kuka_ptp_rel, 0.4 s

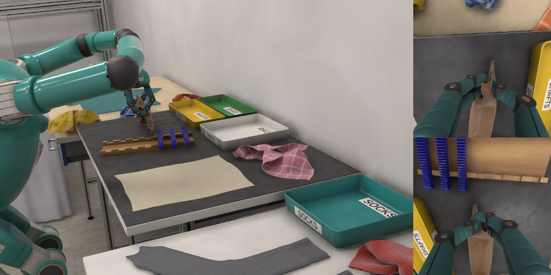R joints 121 63 -67 111 100 -97 -95, 478 -114 82, 6 0 -100, -99 14 -6, 0, tips 0 -9 145, 12 -5 144, -12 5 148. L joints 124 57 -71 103 99 -95 -113, 509 86 75, 6 0 -100, 99 -13 6, 0, tips 0 16 144, 12 1 146, -12 0 144. Torso joints 328. Base. Camera 115 -1749 498, 32 90 -30, 93 -36 -8

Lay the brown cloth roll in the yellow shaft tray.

R: PTP_REL {A1 0.24, A2 -0.68, A3 0.17, A4 -3.06, A5 -3.07, A6 0.19, A7 -4.79}
L: PTP_REL {A1 0.58, A2 -0.19, A3 -0.11, A4 -1.38, A5 -3.04, A6 0.66, A7 0.92}
